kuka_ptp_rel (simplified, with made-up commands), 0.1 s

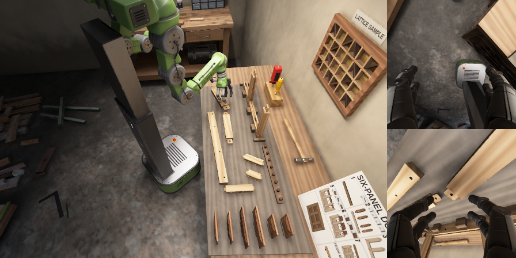R joints -3 -3 5 106 99 148 97, 400 -266 97, -7 -34 -94, 94 29 -17, 66, tips 18 -41 147, 18 41 147, -18 41 146, -18 -41 147. L joints 19 -34 91 55 59 -146 130, 426 315 231, 0 0 -100, 0 -100 0, 126, tips 18 74 147, 18 -74 147, -18 -74 147, -18 74 147. Torso joints 817. Base. Camera -324 -901 989, 35 51 -78, 76 -64 -8

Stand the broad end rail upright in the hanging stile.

R: PTP_REL {A1 0.66, A2 0.81, A3 -1.11, A4 0.84, A5 4.01, A6 -0.51, A7 7.76}
R: GRIP(66.4)
